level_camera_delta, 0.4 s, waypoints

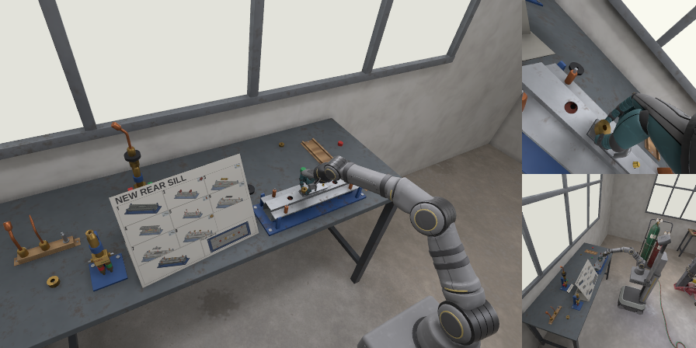R 221 863 874, -3 100 -1, -46 -1 89, 11, tips 12 22 105, 13 55 105, 5 38 57. Base. Camera 960, 4 67 74, 100 -7 0

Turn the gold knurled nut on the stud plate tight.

R499500500500500500506t494497499i506504500m500500500 B500500500
